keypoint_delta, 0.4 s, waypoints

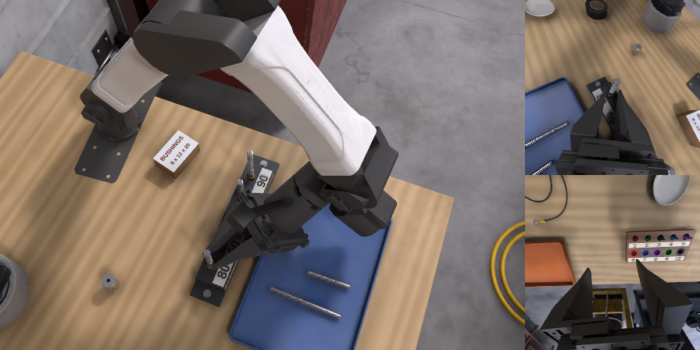R -70 606 -235, -6 100 2, 21 -1 98, 75. L -64 671 198, -68 62 -39, -50 0 87, 20. Camera 723, 0 90 43, 100 0 0

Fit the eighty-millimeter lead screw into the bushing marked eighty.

R500500500 L503493500497501510502502499
